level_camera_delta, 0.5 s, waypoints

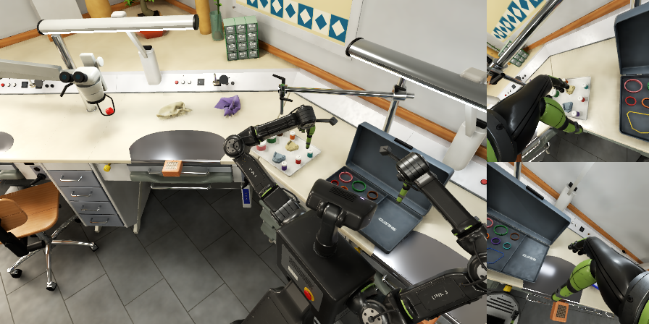R 496 859 671, 0 100 0, 85 0 53, 96, tips 15 -12 123, 21 106 124, 4 106 125, -13 107 122, -28 104 102. L 224 947 1057, 1 100 0, -23 0 -97, 87, tips 15 3 125, 24 -99 126, 6 -98 125, -10 -40 66, -21 -39 59. Base. Camera 1235, -4 71 70, 100 6 0

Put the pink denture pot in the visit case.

R500500500500500500500 L426546518500445500495t500499499i500503500m500502500r500500500l499500500
